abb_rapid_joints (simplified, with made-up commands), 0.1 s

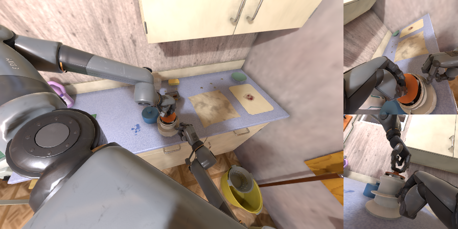R joints 0 14 -55 89 -20 15 47, 410 169 61, 21 81 -55, 52 38 76, 0, tips 24 44 81, 24 50 125, 6 44 75, -13 40 67. L joints 86 103 -106 134 -126 36 -124, 424 233 156, -1 0 -100, -98 21 0, 19, tips 16 -27 123, 25 -60 124, 6 -64 124, -14 -43 57. Torso joints 781. Base. Head 30 54. Camera 112 36 646, 51 29 -81, 50 -87 0
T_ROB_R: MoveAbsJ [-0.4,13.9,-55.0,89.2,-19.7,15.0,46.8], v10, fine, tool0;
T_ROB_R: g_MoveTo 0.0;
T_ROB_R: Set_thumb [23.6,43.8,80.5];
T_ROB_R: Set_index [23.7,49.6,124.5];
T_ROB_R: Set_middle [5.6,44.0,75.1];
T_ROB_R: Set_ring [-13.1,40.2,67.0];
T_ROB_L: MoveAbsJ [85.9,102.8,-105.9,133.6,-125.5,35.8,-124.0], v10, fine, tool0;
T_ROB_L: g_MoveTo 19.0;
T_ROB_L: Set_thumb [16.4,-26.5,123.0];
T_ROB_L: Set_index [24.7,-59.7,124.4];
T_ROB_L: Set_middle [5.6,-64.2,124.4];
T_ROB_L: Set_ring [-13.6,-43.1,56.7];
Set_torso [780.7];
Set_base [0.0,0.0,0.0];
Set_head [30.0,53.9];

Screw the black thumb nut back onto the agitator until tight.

T_ROB_R: MoveAbsJ [-0.3,13.7,-55.0,88.5,-19.6,15.0,46.6], v50, fine, tool0;
T_ROB_R: Set_thumb [23.7,44.1,80.1];
T_ROB_R: Set_index [23.7,48.5,123.5];
T_ROB_R: Set_middle [5.6,43.3,75.0];
T_ROB_R: Set_ring [-12.6,39.7,67.2];
T_ROB_L: MoveAbsJ [85.9,102.7,-105.8,133.7,-125.3,35.8,-123.9], v10, fine, tool0;
T_ROB_L: g_MoveTo 4.3;
T_ROB_L: Set_thumb [17.3,-37.7,120.9];
T_ROB_L: Set_index [24.6,-54.5,123.1];
T_ROB_L: Set_middle [5.6,-57.2,122.3];
T_ROB_L: Set_ring [-13.5,-43.2,56.7];
